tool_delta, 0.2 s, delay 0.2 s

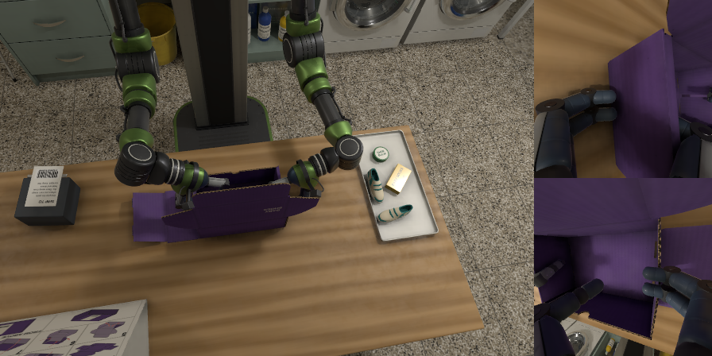R -96 930 358, 38 92 -14, -91 34 -22, 47, tips 0 -33 129, 12 32 130, -12 31 130. L 92 988 373, -51 71 -49, -82 -56 4, 24, tips 0 26 129, 12 -17 129, -12 -14 126. Base. Camera 1010, 5 91 42, 100 -6 0

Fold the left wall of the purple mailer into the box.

R497503510503499501505t500500499i500504502m500505502 L500505489515492501530t500515506i500486501m500482504 B500500500
